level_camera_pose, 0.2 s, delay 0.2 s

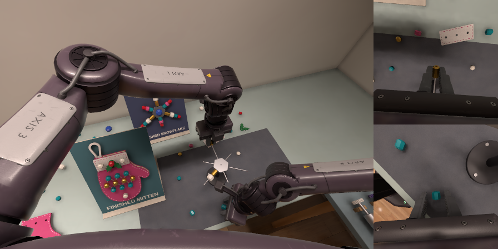R 133 692 136, -24 97 9, 35 0 94, 32. L 88 590 341, 0 100 0, 95 0 30, 12. Base. Head 2 54. Camera 1507, 0 82 58, 100 0 0
R533673284476597509535500594032 L522648335500600500595500530012 B500500500 E500500

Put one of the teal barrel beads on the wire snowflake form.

R533673284476597509535500594000 L524647328500600500595500530000
